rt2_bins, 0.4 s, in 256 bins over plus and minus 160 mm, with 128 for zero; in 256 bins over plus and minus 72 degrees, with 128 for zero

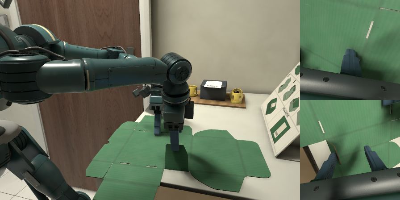R 608 25 77, 0 23 -97, 0 97 23, 63. L 523 165 15, 1 -43 -90, 0 90 -43, 0. Base. Camera 671 -523 382, -23 92 -33, 97 23 -3

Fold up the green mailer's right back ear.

0 127 141 101 130 129 128 163 128 128 128 128 128 128 255 128 128 128
